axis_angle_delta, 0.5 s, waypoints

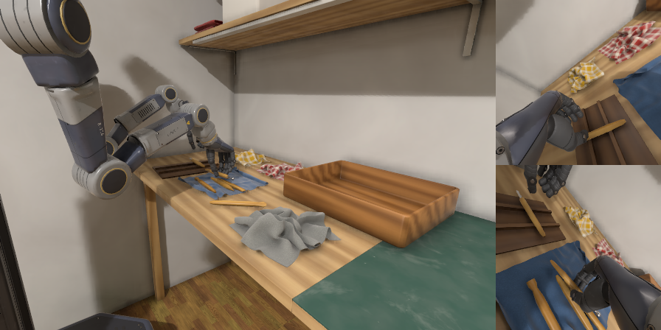R 509 12 798, 2 -4 -100, 92 39 0, 7, tips 16 37 123, 20 61 125, 4 58 125, -13 53 121, -27 56 109. L 538 236 854, 0 0 -100, -100 -7 0, 24, tips 15 -27 124, 21 -67 126, 4 -66 125, -13 -67 122, -28 -69 109. Base. Camera 74 -766 1070, 56 78 -27, 81 -58 1

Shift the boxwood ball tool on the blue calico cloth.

right position: 0.0 0.0 0.4; rotation: -0.87 0.36 0.33 0.1; gripper: 0.0; thumb: -0.1 2.3 -1.0; index: 0.0 -1.6 -0.6; middle: 0.1 -0.8 -0.4; ring: 0.0 -0.1 0.0; little: 0.0 0.1 0.0
left position: 0.0 0.0 0.0; thumb: 0.0 0.0 0.0; index: 0.0 0.0 0.0; middle: 0.0 0.0 0.0; ring: 0.0 0.0 0.0
base: 0.0 0.0 0.0
